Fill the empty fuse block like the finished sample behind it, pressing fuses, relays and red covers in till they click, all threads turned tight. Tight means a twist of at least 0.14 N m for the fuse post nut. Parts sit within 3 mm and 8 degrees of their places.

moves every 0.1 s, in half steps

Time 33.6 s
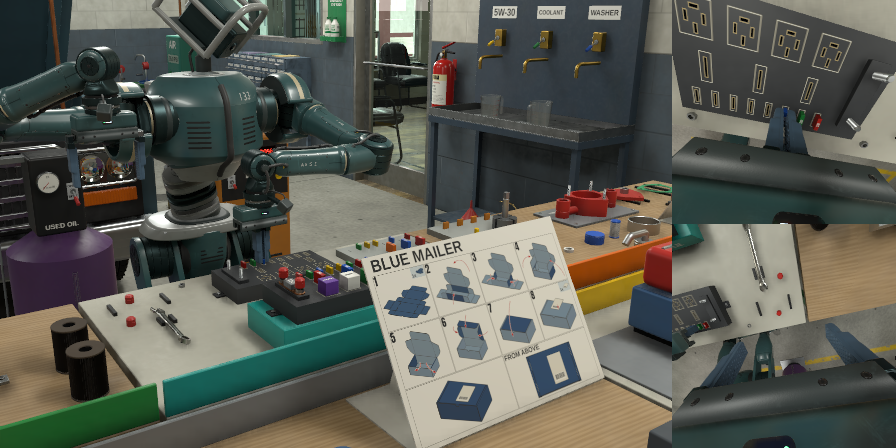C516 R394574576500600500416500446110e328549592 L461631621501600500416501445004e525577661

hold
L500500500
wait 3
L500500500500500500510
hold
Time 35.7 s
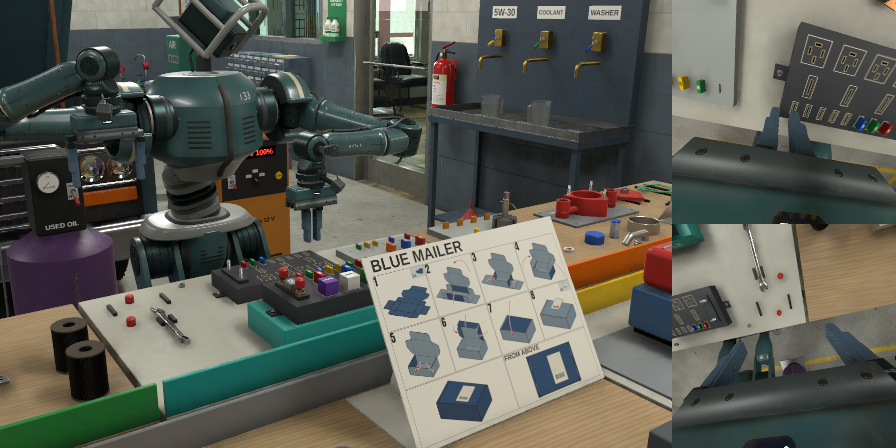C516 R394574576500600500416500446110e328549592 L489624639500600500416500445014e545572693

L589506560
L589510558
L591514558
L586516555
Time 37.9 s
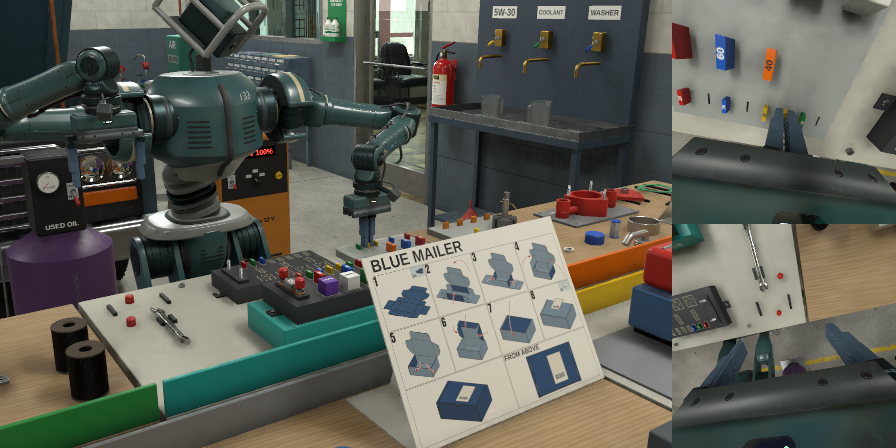C516 R394574576500600500416500446110e328549592 L522635661500600500416500445004e548568730

L500484500
L496466499
L479456488
L457456475e508492453
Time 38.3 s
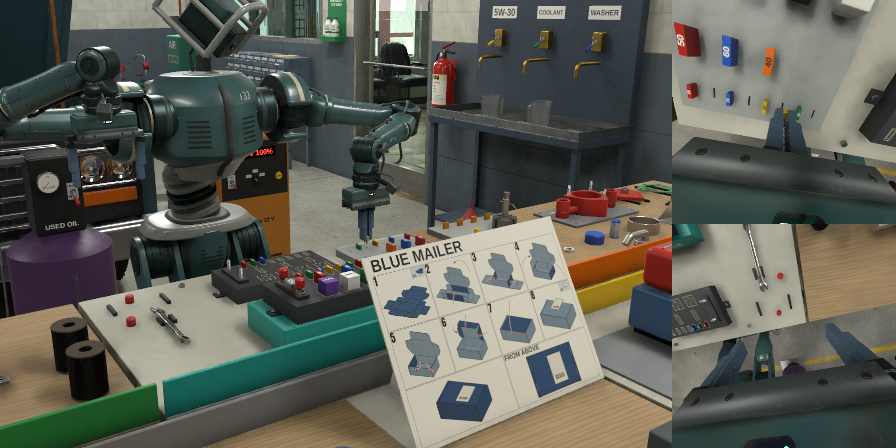C516 R394574577500600500416500446110e328549592 L520629660500600500416500445004e548567729

L437464457
L423474448
L416484445
L414490443
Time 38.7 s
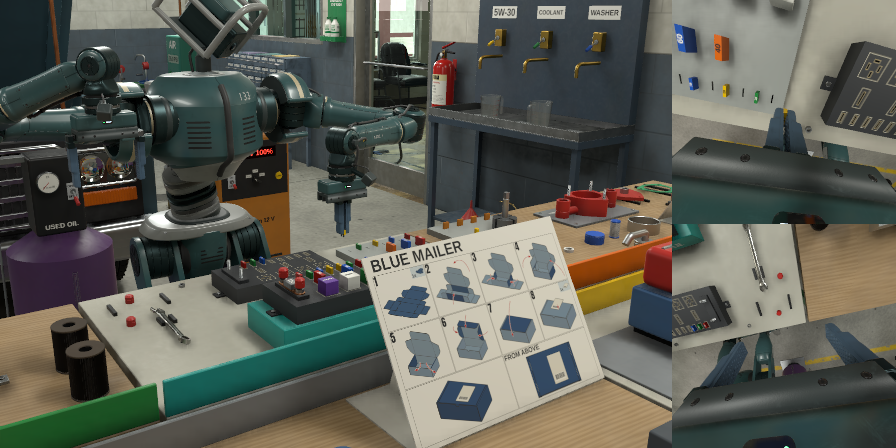C516 R394574576500600500416500446110e328549592 L504623650501600500416501445004e549568709

L413494442
L413496442
L414500443e462506394
L414504443
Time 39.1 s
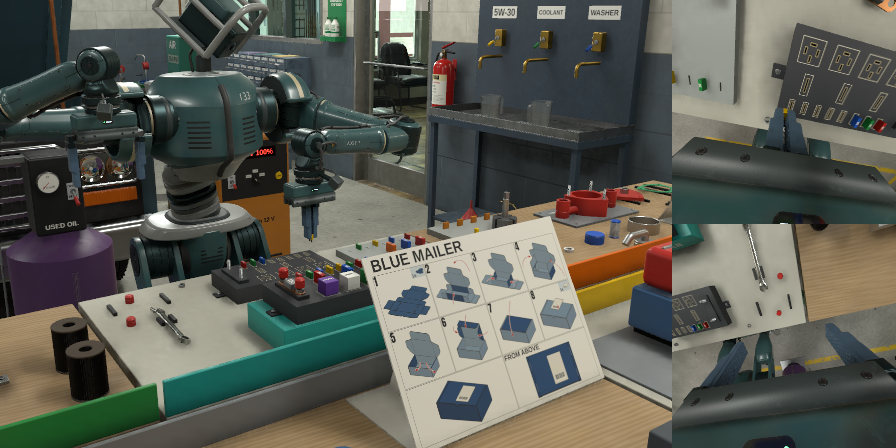C516 R394574576500600500416500446110e328549592 L486622637501600501416501445004e543571685

L416510443
L416516447
L436520459
L457522471
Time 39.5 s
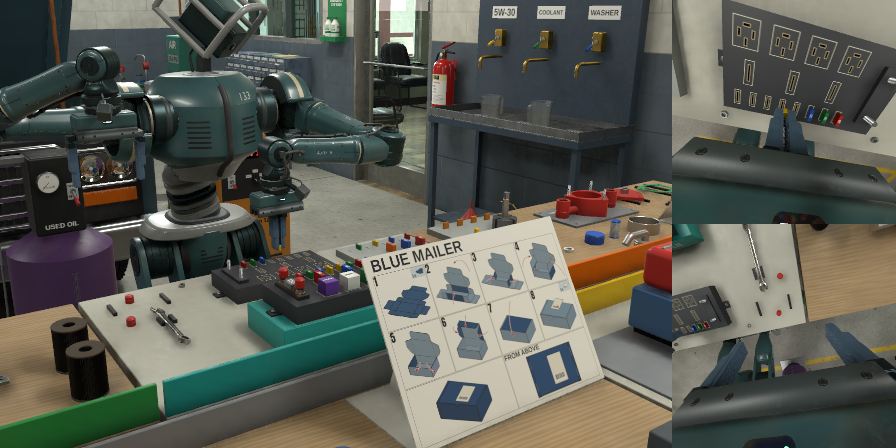C516 R394574576500600500416500446110e328549592 L470625627501600501416501445004e531574667

L479516486
hold
hold
hold
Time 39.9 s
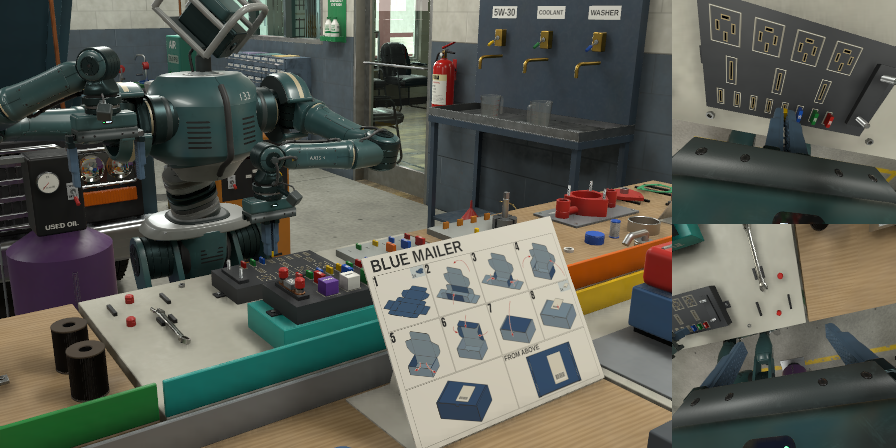C516 R394574576500600500416500446110e328549592 L466627624501600500416501445004e529576665

hold
L502506500
L502512498
L502516498
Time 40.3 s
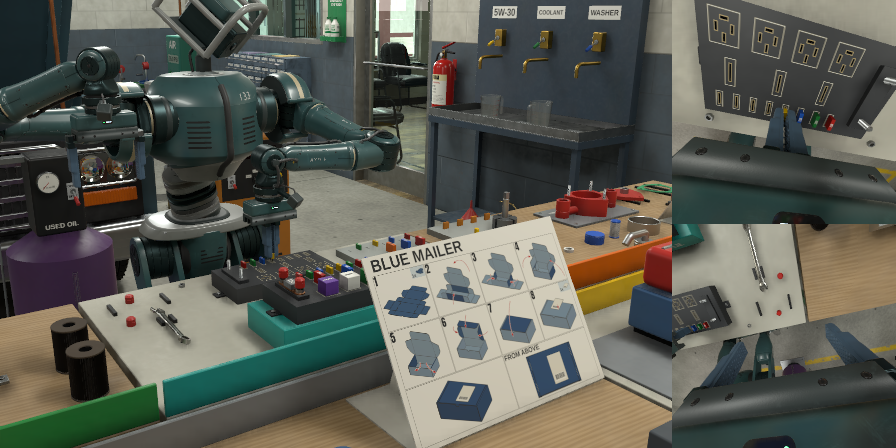C516 R394574576500600500416500446110e328549592 L467629624501600500416501445004e529576665

L500516500
L500522502
L500530502
L500528500
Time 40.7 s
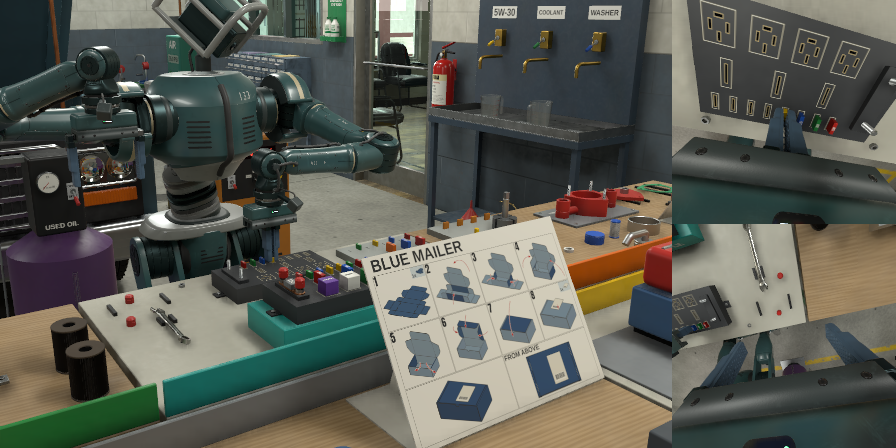C516 R394574577500600500416500446110e328549592 L467631624500600500416500445004e529578666

L500522500
L500510500
L500500500
L500496500
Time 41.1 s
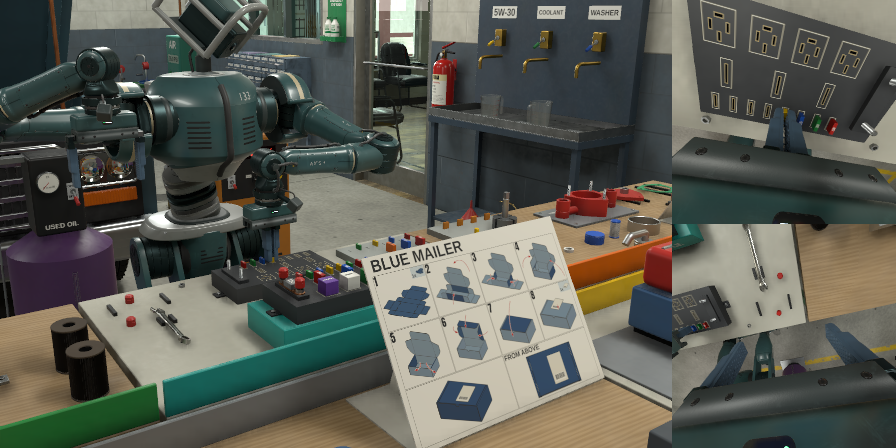C516 R394574576500600500416500446110e328549592 L467631624501600500416501445004e529578665

hold
hold
hold
L500500500
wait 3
L500500500500500500510
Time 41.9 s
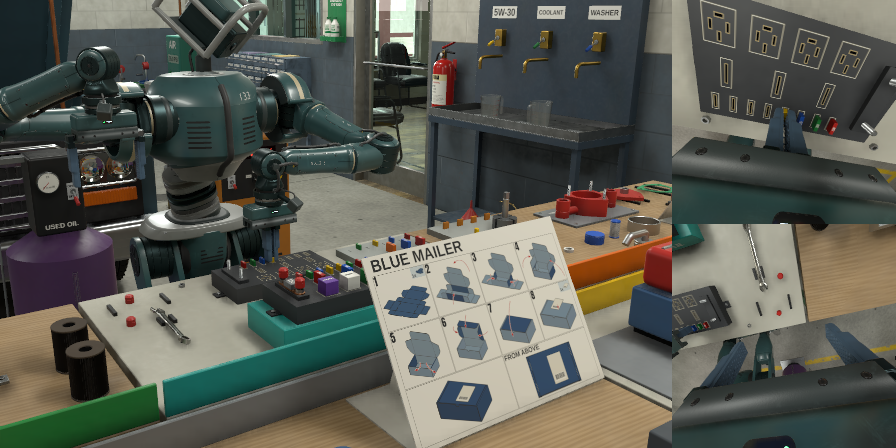C516 R394574576500600500416500446110e328549592 L467631624501600500416501445004e529578666

hold
hold
hold
hold
hold
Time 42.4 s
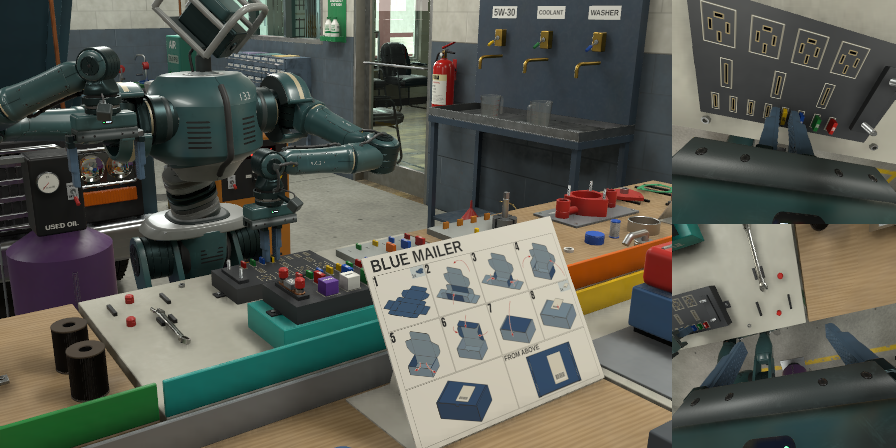C516 R394574576500600500416500446110e328549592 L467631624501600500416500445014e529578666

L500486500
L505472505
L529470518
L555476537
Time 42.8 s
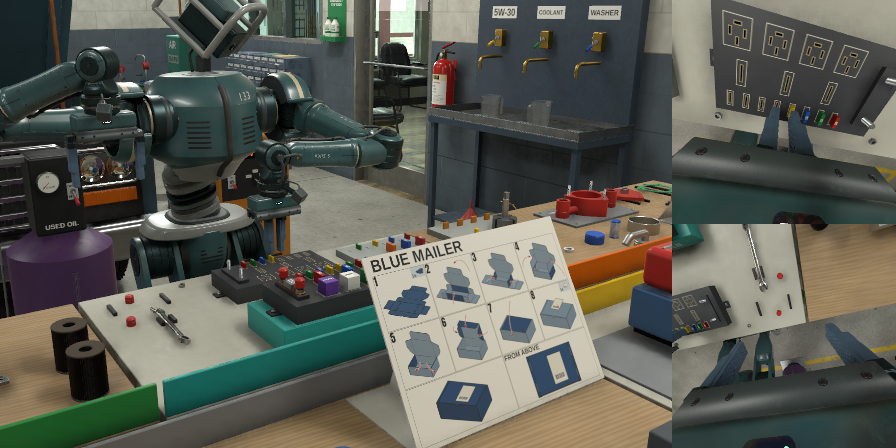C516 R394574576500600500416500446110e328549592 L471626627501600500416500445014e531575667

L577486550
L586492557
L589498560
L591500560
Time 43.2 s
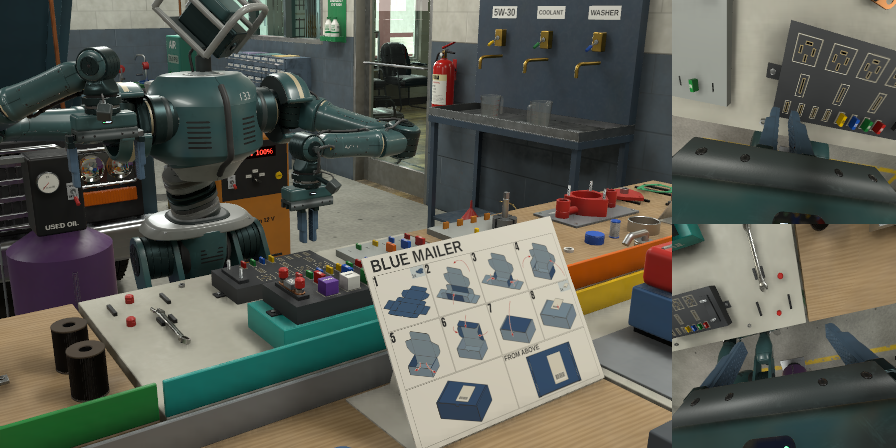C516 R394574576500600500416500446110e328549592 L489624639500600500416500445014e543573687

L591502560e537480613
L589506560e528478615
L589508560e518478617
L589510560
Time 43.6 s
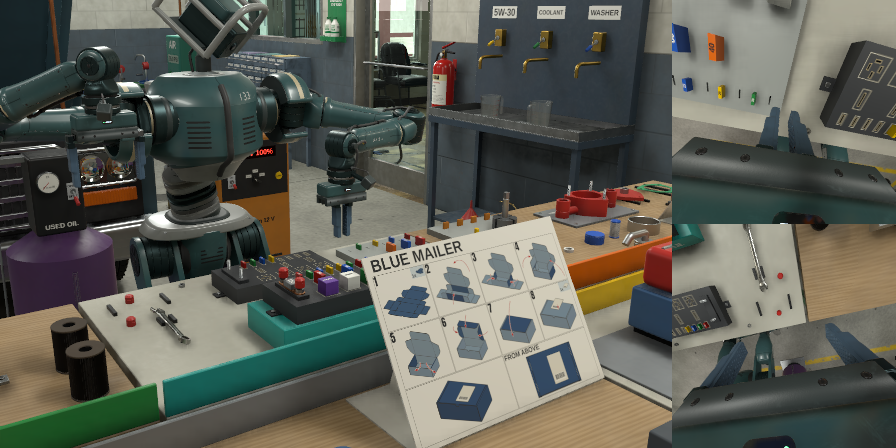C516 R394574576500600500416500446110e328549592 L508625652500600500416500445014e549569712

L589512558
L586516557
L570522546
L550524532
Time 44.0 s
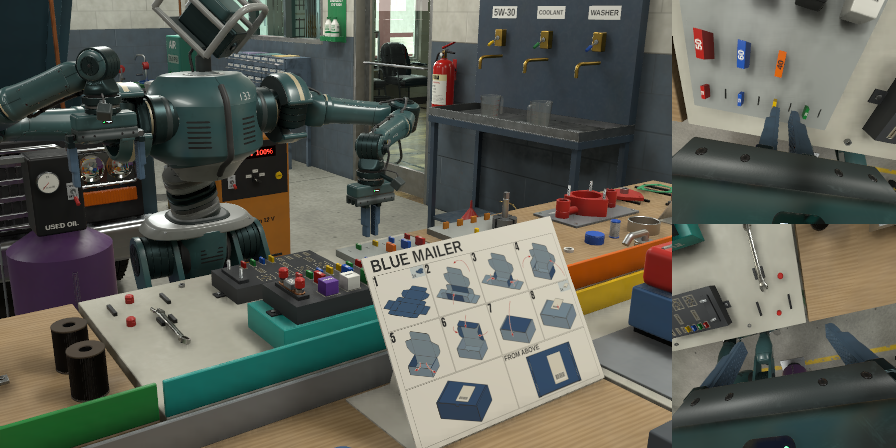C516 R394574577500600500416500446110e328549592 L524629662500600500416500445014e548565733

L526516515
hold
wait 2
L500500500
L500502500
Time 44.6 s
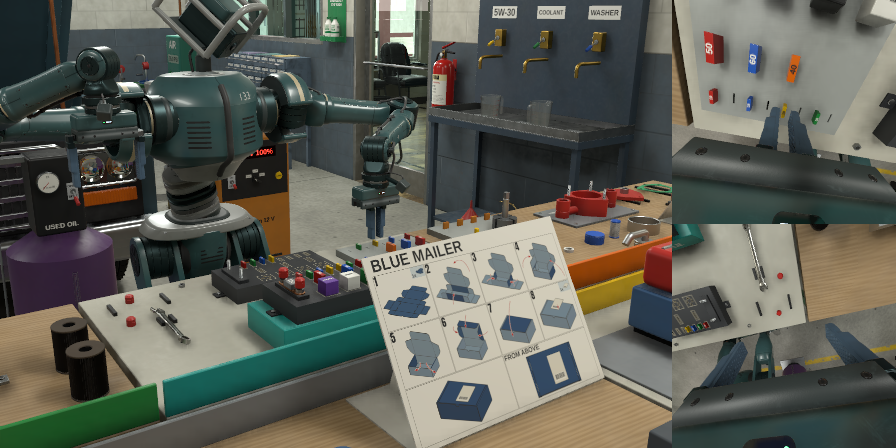C516 R394574576500600500416500446110e328549592 L527631664500600500416500445014e547565736

L500512500
L498522500
L500522500
L500514500
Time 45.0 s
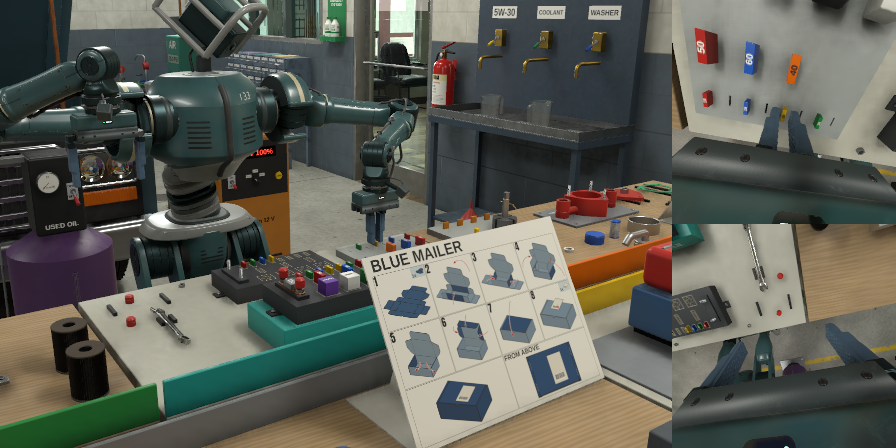C516 R394574576500600500416500446110e328549592 L527634664500600500416500445014e547566735

hold
L500502500
L500500500500500500486
hold
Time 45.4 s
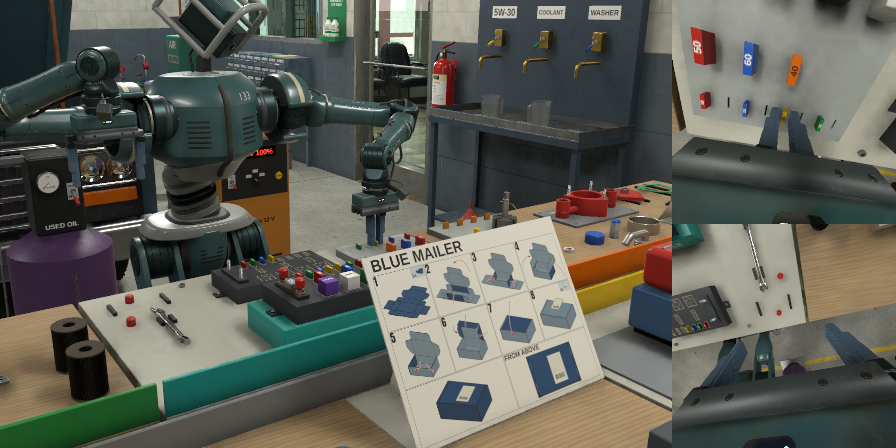C516 R394574576500600500416500446110e328549592 L527635664500600500416500445014e547566735

L500500500
hold
hold
hold
L500484500
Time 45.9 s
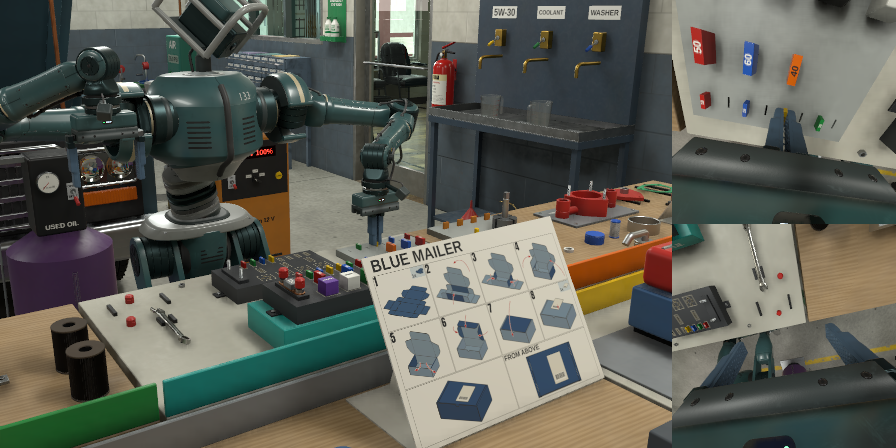C516 R394574576500600500416500446110e328549592 L527635664500600500416500445004e547566735

L496468499
L477460487
L456462469
L435472455e514504427
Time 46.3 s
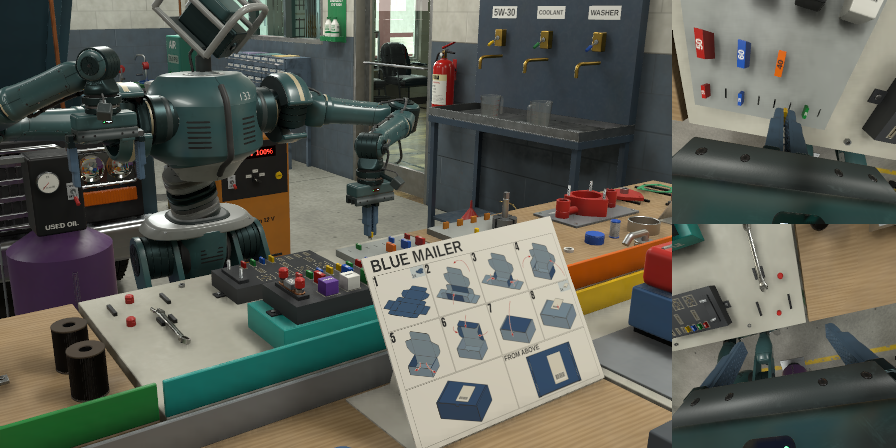C516 R394574577500600500416500446110e328549592 L522627661500600500416500445004e548566731

L423482448e510512406
L416488445e503520395
L414492445e497518394
L414496445
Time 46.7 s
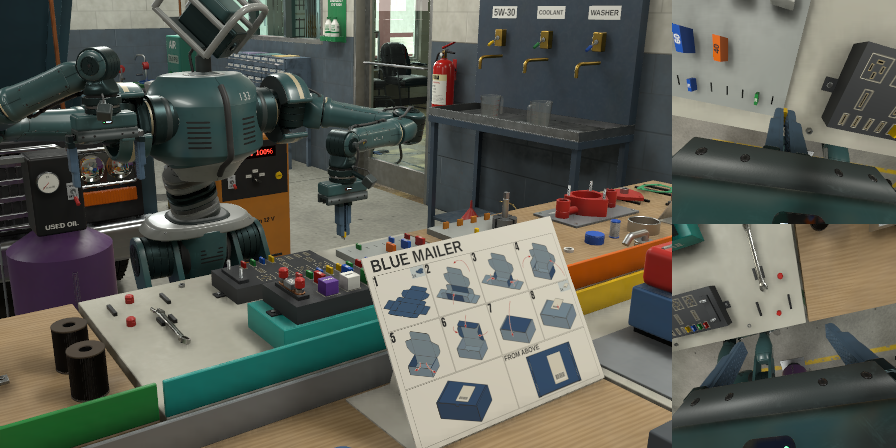C516 R394574576500600500416500446110e328549592 L505625650501600500416501445004e549569710

L414498443
L416500443
L416502445
L416506445
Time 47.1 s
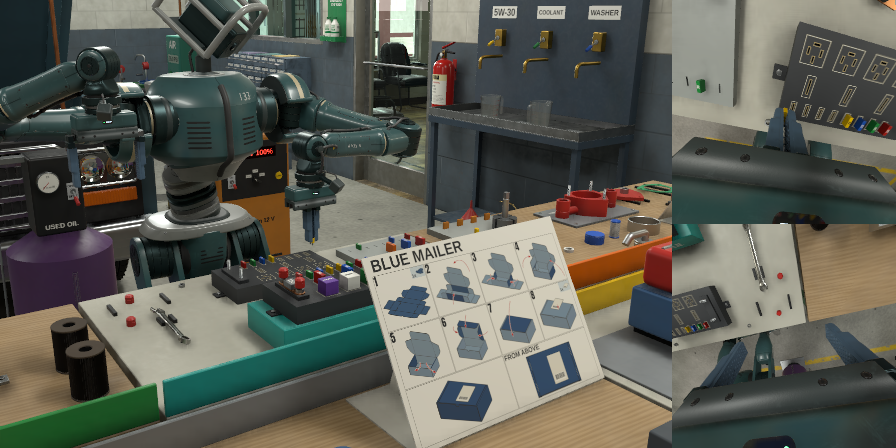C516 R394574576500600500416500446110e328549592 L486624637501600501416501445004e543573686

L420508446
L435512457
L455516471
L476512485
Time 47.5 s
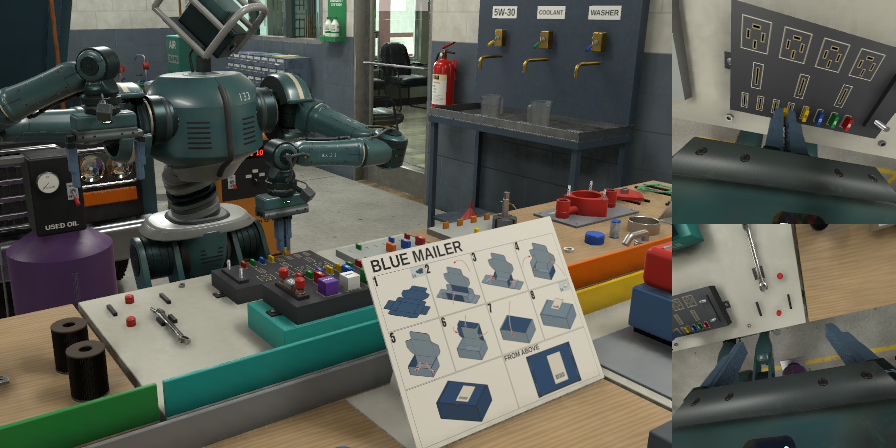C516 R394574576500600500416500446110e328549592 L472627628501600501416501445004e533576671

hold
hold
hold
L500504500
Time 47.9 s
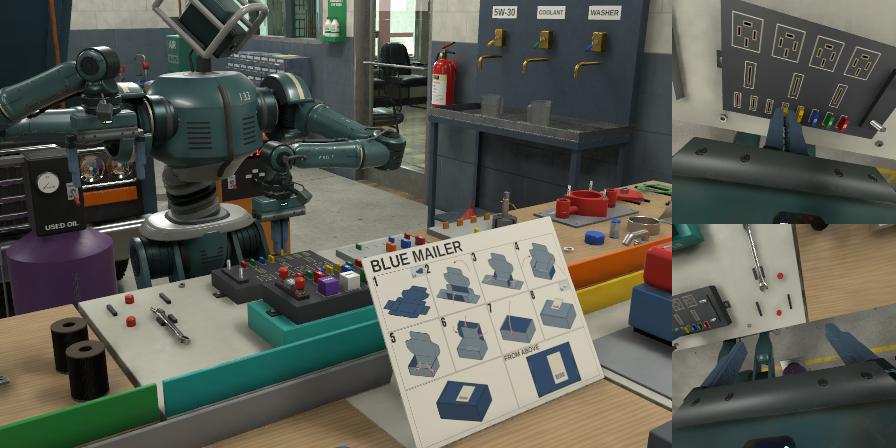C516 R394574576500600500416500446110e328549592 L471628628501600500416500445004e533577670

L500510500e500498500
L500516500
L500518500
L500524500
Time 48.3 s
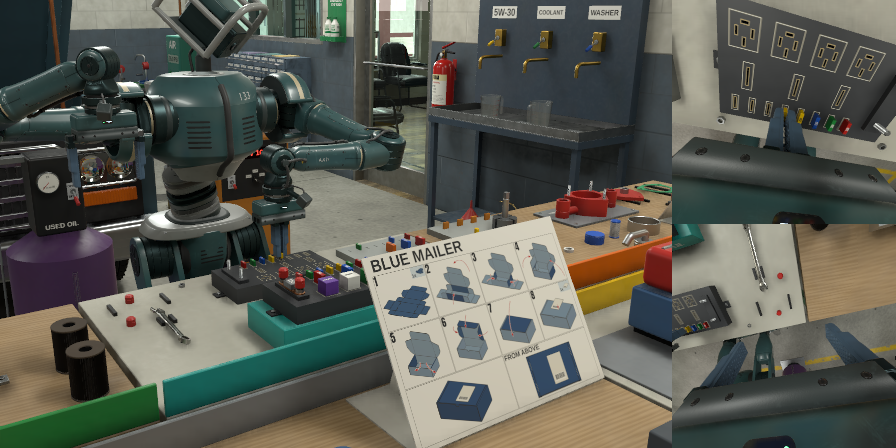C516 R394574576500600500416500446110e328549592 L471630627501600500416501445004e533577670

L500532500
L500530500
L500522500
L500510500
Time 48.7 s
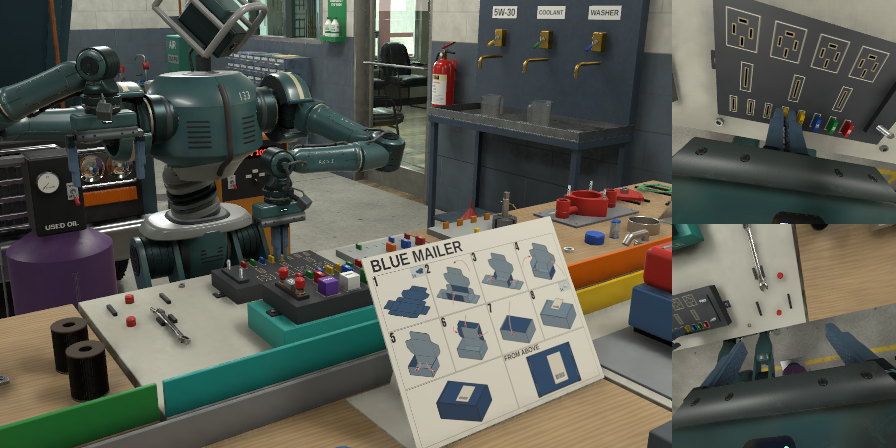C516 R394574577500600500416500446110e328549592 L471631627501600500416500445004e532578670

L500500500
L500496500
hold
hold
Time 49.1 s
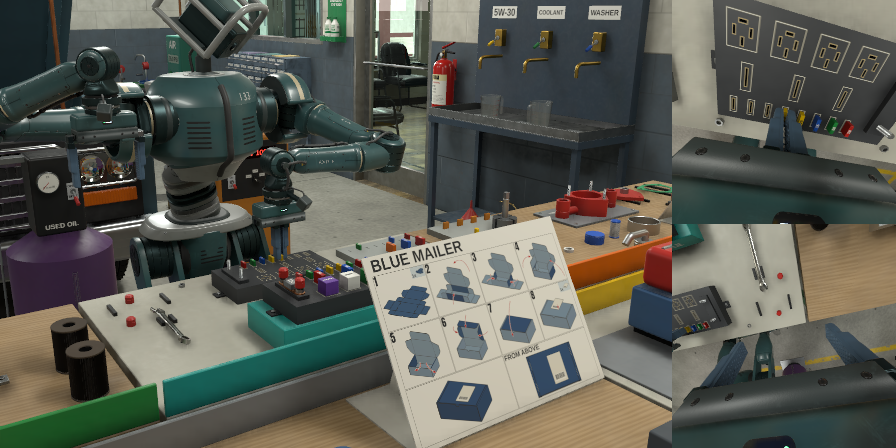C516 R394574576500600500416500446110e328549592 L471631627501600500416501445004e532578670

hold
L500500500
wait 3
L500500500500500500510
hold
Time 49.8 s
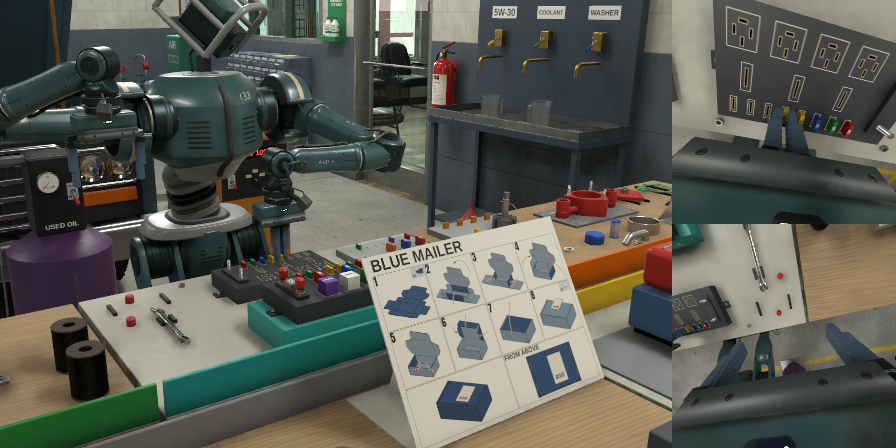C516 R394574576500600500416500446110e328549592 L471631627501600500416500445011e532578670

hold
hold
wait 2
L500486500
L503472503
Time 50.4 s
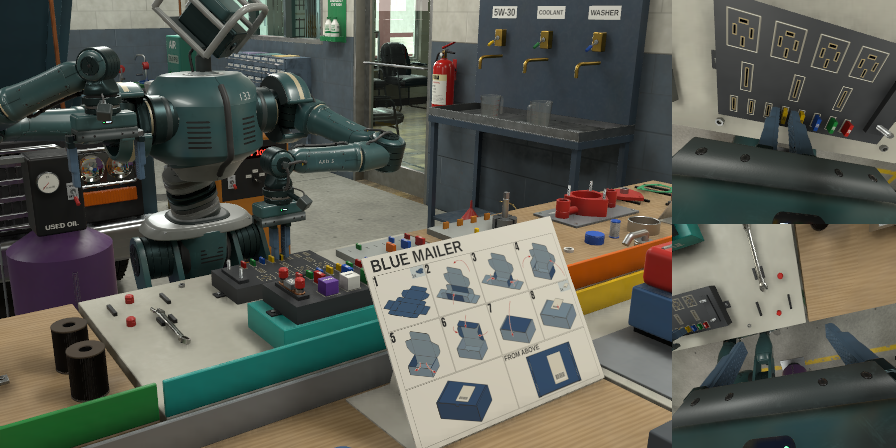C516 R394574576500600500416500446110e328549592 L471630627500600500416501445014e532577670

L524468515
L550476532
L570486546
L579494552
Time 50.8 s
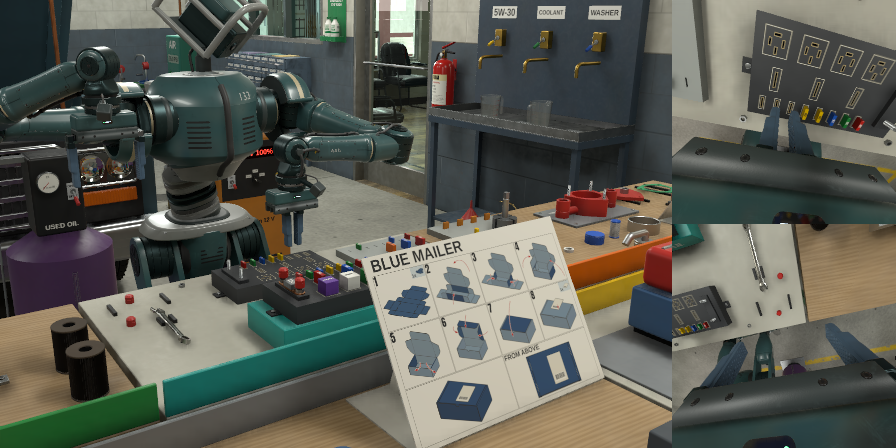C516 R394574576500600500416500446110e328549592 L478625632500600500416500445014e539574679

L582500555
L584502555
L584506555
L582510555e522480606
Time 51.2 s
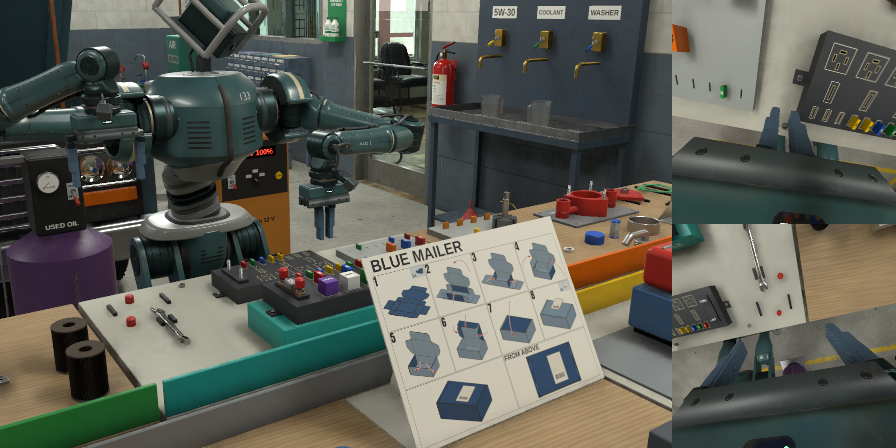C516 R394574576500600500416500446110e328549592 L498625645500600500416500445014e548572702

L580514554e512480602
L577518550e505482597
L560524540
L541524526
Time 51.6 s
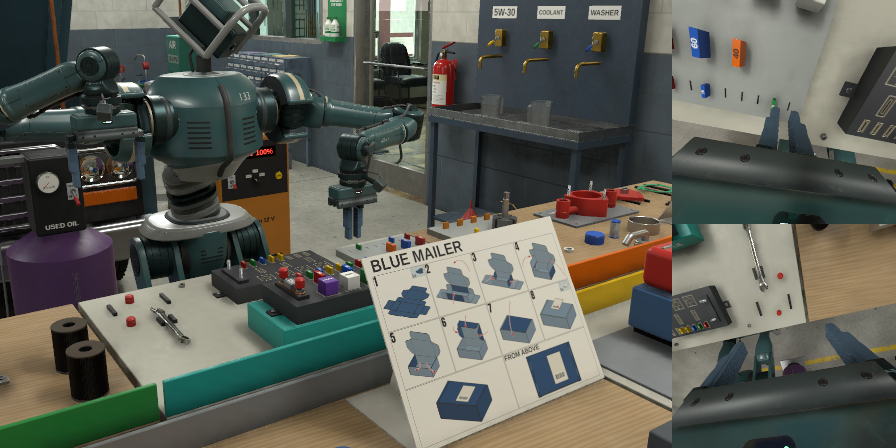C516 R394574577500600500416500446110e328549592 L514629656500600500416500445014e549568722

L521516512
hold
hold
L500500500
L500502500
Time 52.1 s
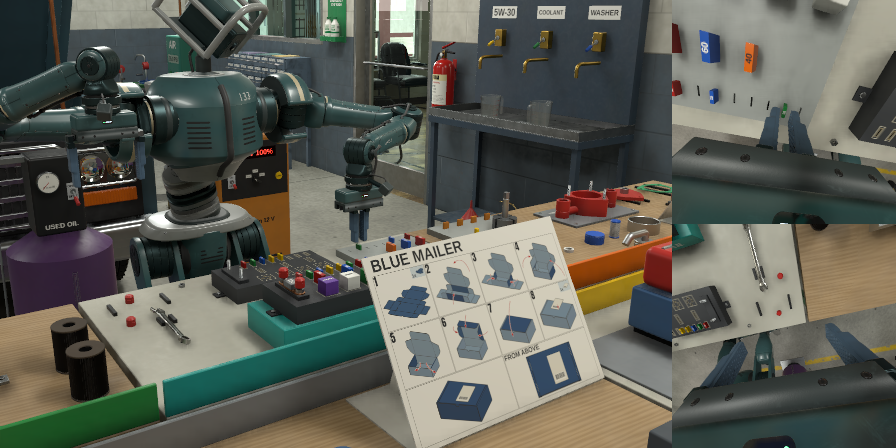C516 R394574576500600500416500446110e328549592 L517631658500600500416500445014e549568725

L500512500
L500522500
L500522500
L498514498
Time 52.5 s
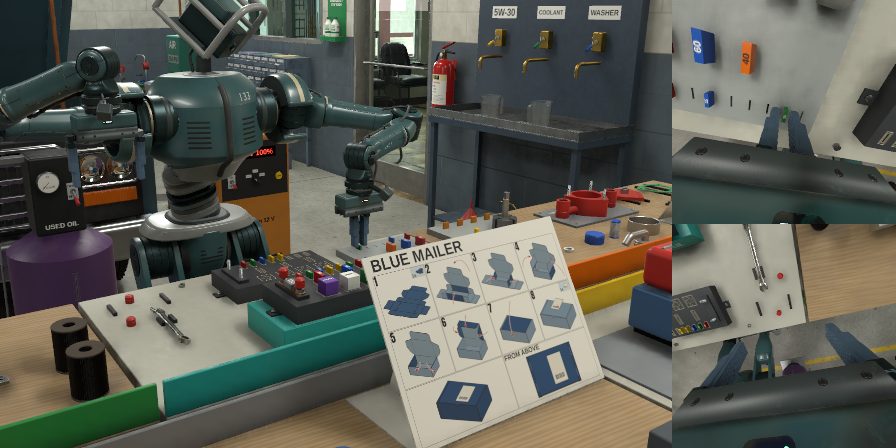C516 R394574576500600500416500446110e328549592 L517634658500600500416500445014e549570725

L498506498
L500502500
hold
L500500500500500500486
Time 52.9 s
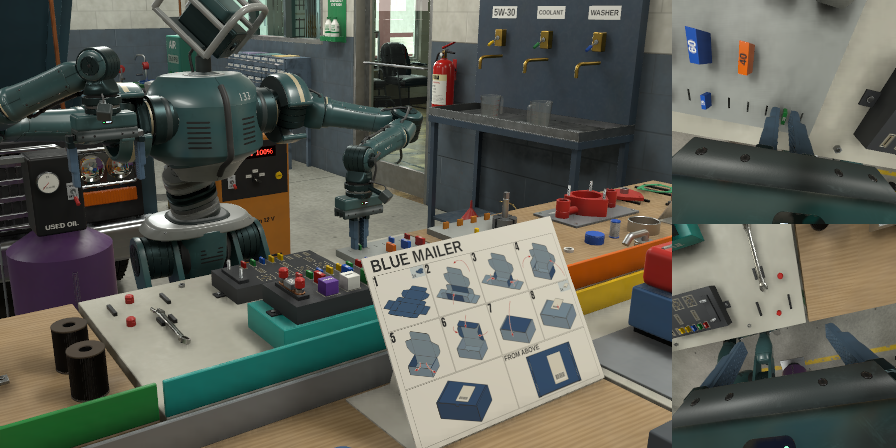C516 R394574576500600500416500446110e328549592 L516635658500600500416500445014e549570724

hold
hold
hold
hold
hold
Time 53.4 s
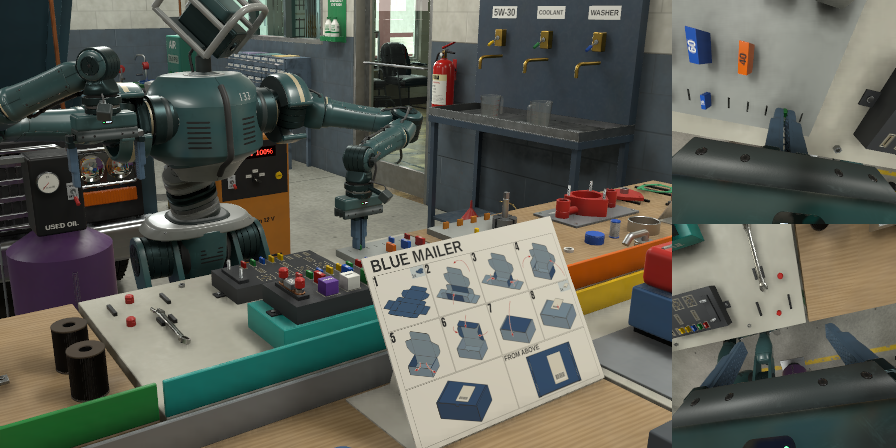C516 R394574576500600500416500446110e328549592 L516635658500600500416500445004e549570724

L500484500
L496466499
L476458485
L452460468
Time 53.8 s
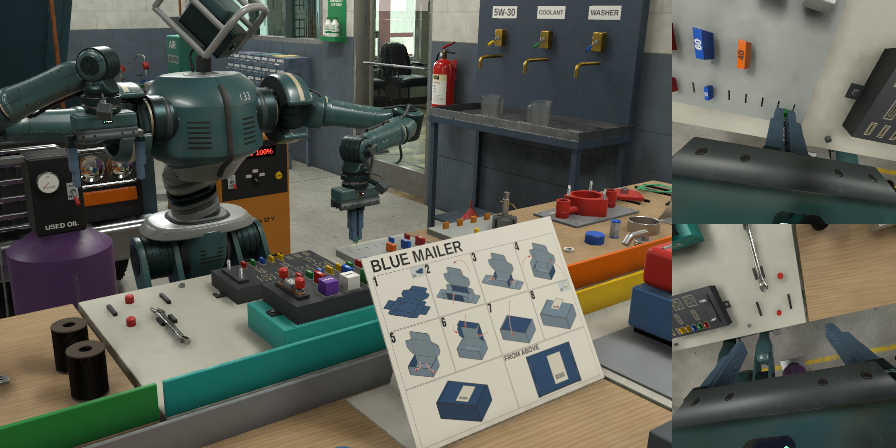C516 R394574577500600500416500446110e328549592 L513628655500600500416500445004e549569722

L430470452
L414480445
L409490440e481512379
L408496439
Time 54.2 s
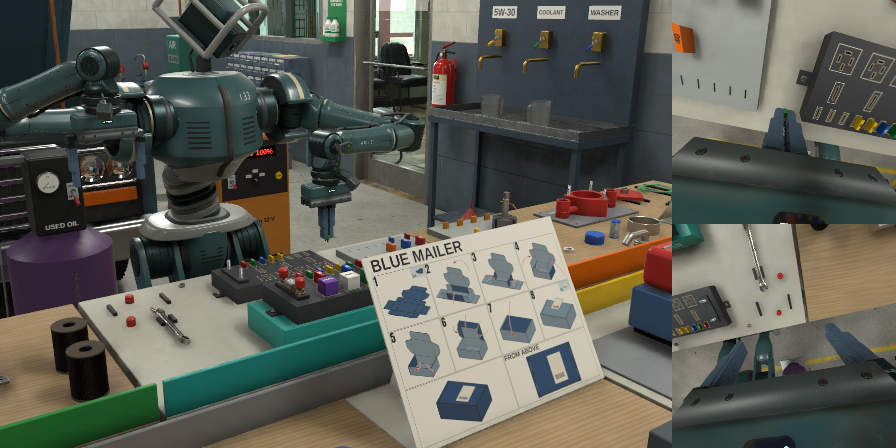C516 R394574576500600500416500446110e328549592 L495624643501600501416501445004e547571700

L408502439
L411506442
L428514455
L450518468
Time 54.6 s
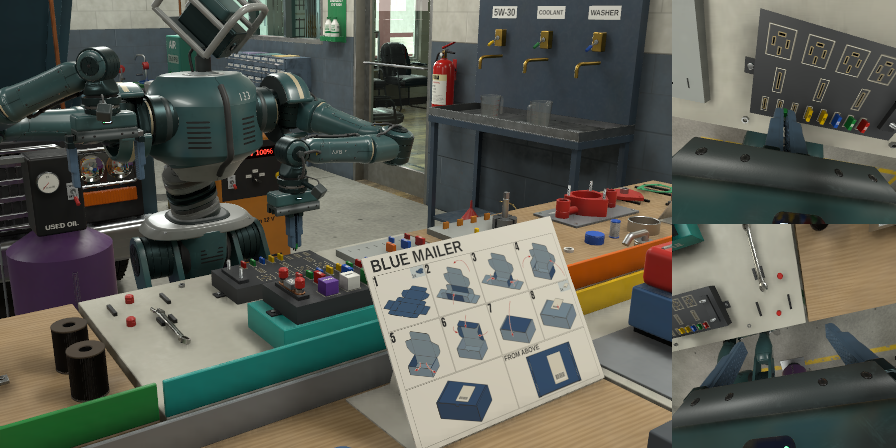C516 R394574576500600500416500446110e328549592 L479626633501600501416501445004e538575678

L476514483
L492506494
hold
hold
L500504500
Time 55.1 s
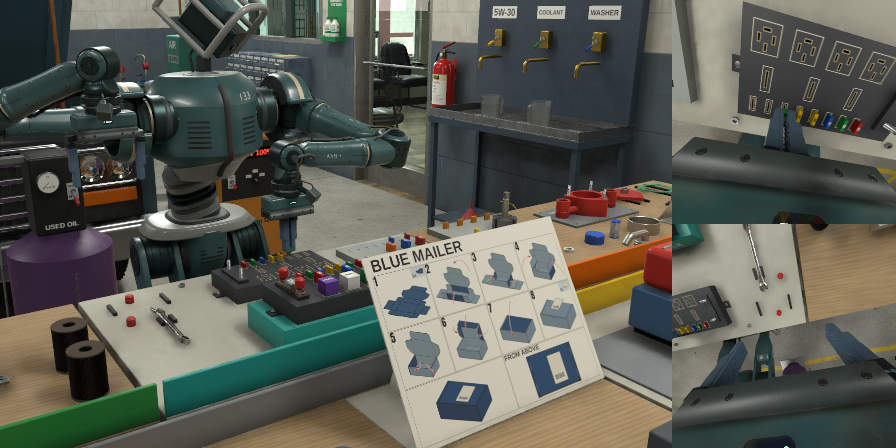C516 R394574576500600500416500446110e328549592 L476628630500600500416500445004e536577675

L502510500
L502516500
L502518500
L500524500
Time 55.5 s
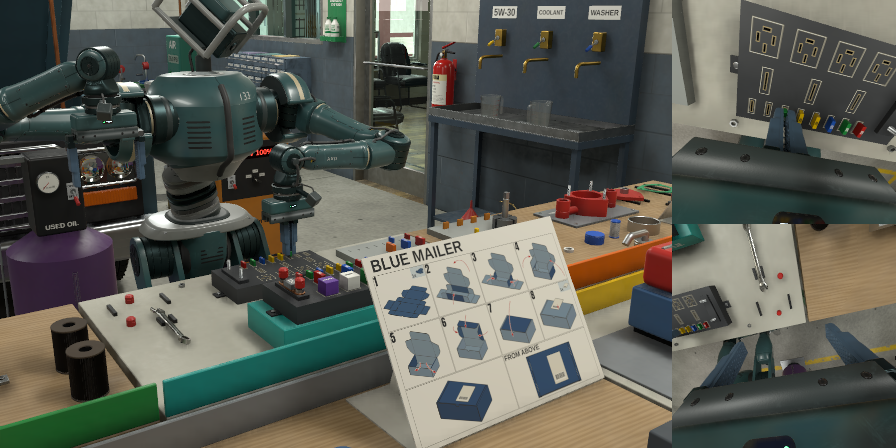C516 R394574577500600500416500446110e328549592 L476630630501600500416500445004e536578675

L500532500
L500530500
L500522500
L500512500
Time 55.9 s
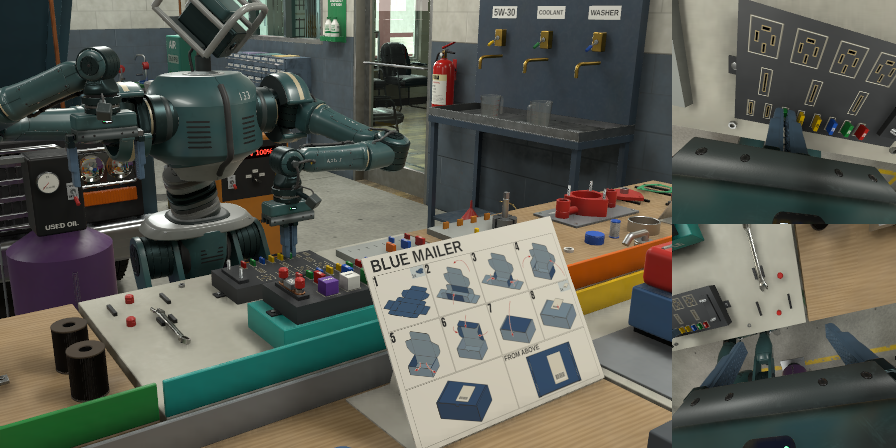C516 R394574577500600500416500446110e328549592 L476631630501600500416500445004e536578675

L500500500
L500498500
hold
hold
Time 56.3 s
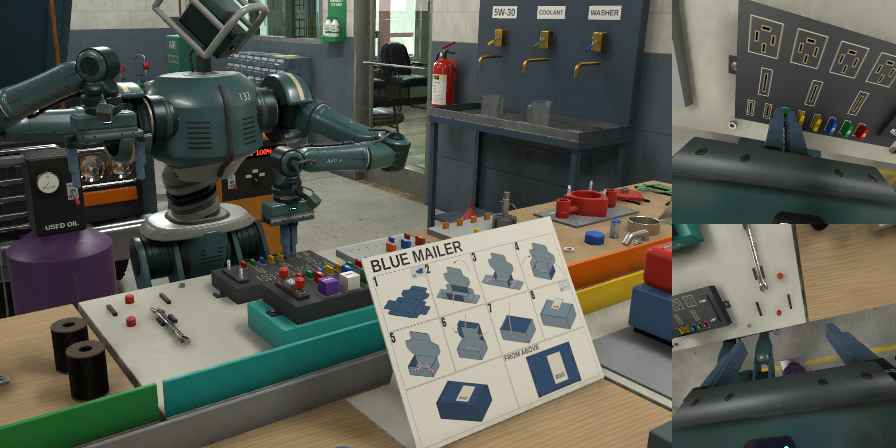C516 R394574576500600500416500446110e328549592 L476631630501600500416501445004e536578675

hold
L498498500500500500510
hold
hold
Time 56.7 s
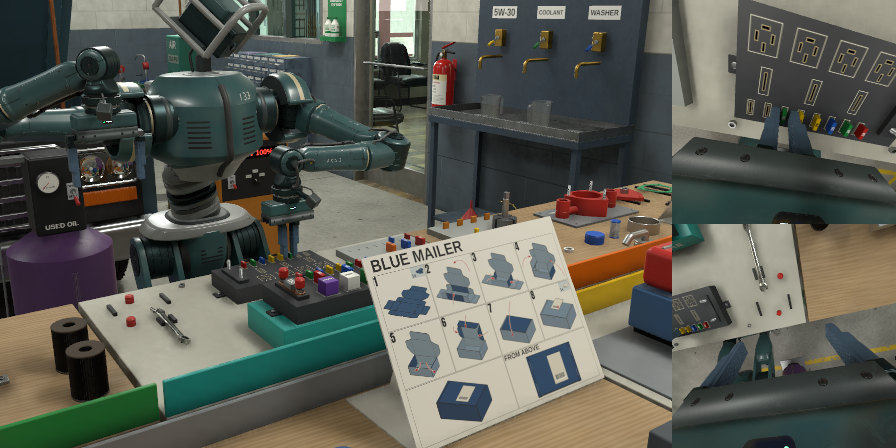C516 R394574576500600500416500446110e328549592 L476631630501600500416500445014e536578675

hold
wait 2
L500486500
L505474503e506478499
L529474520
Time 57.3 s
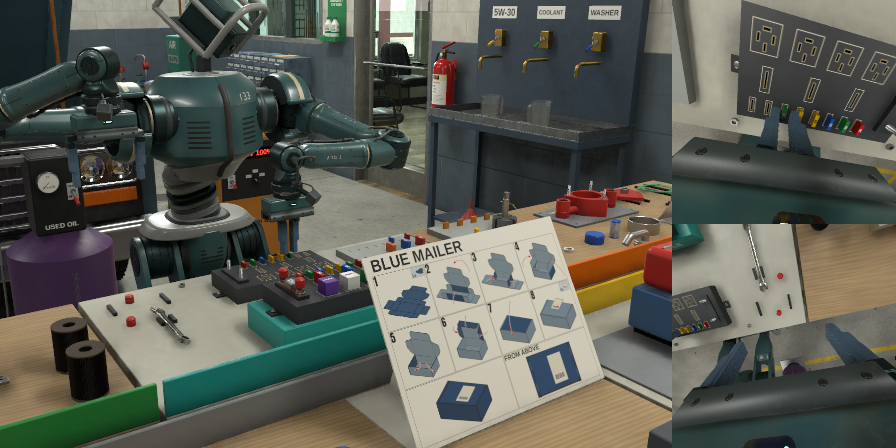C516 R394574576500600500416500446110e328549592 L476628631501600500416500445014e536576675

L558480538
L579486552
L589492558
L592496561
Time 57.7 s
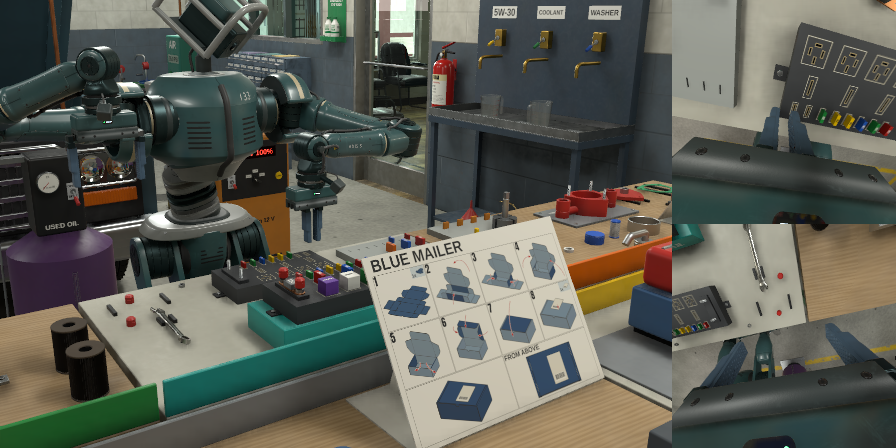C516 R394574576500600500416500446110e328549592 L491625641500600500416500445014e545573693

L594498561
L594502561
L591504560
L592504561
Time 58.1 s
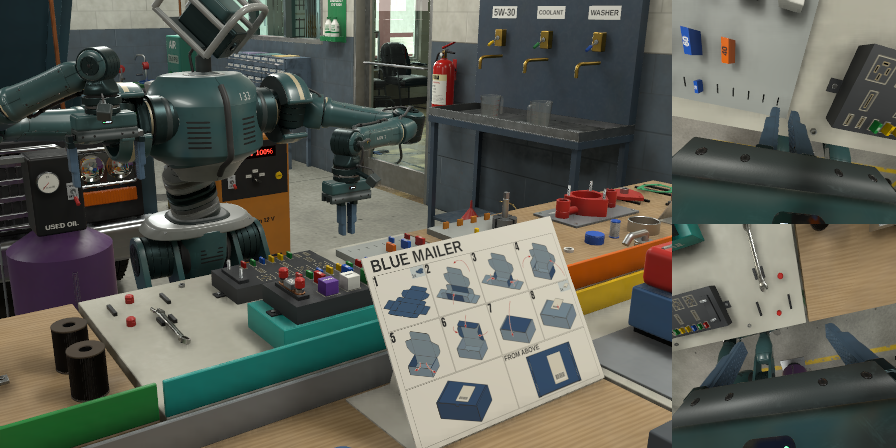C516 R394574576500600500416500446110e328549592 L511625654500600500416500445014e549568719

L592504561
L594506561
L593508559
L593512559
